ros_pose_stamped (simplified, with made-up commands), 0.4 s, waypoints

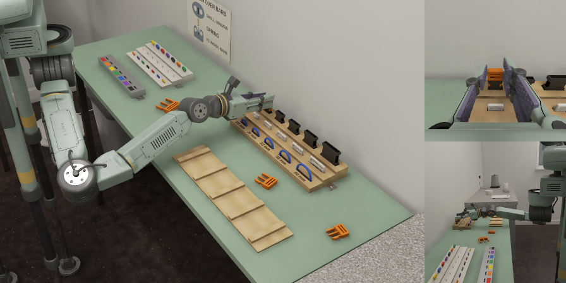R 814 -121 86, 94 29 -17, 30 -95 1, 28. Base. Camera 335 -1340 901, 20 77 -60, 97 -25 0
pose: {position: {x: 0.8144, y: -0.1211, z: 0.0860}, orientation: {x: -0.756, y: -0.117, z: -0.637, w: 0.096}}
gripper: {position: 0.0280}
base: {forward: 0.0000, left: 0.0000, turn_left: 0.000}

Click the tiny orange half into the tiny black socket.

pose: {position: {x: 0.8144, y: -0.1211, z: 0.0860}, orientation: {x: -0.758, y: -0.116, z: -0.634, w: 0.097}}
gripper: {position: 0.0432}
